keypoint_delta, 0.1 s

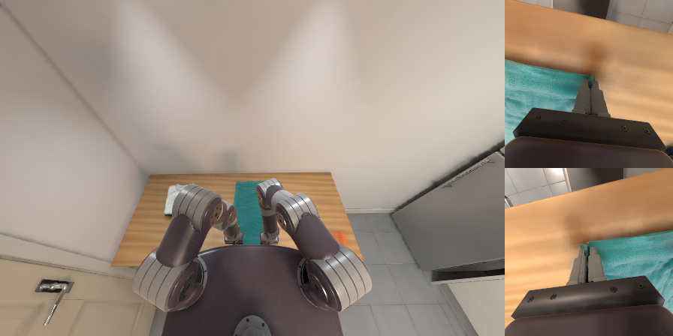R 88 1031 255, 0 100 0, -100 0 0, 7. L -97 1030 256, 0 100 0, -100 0 0, 6. Base. Head 0 52. Camera 1855, 0 79 62, 100 0 0

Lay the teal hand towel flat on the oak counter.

R500500500504500500495500500 L500501499505499501496499501 B500500500
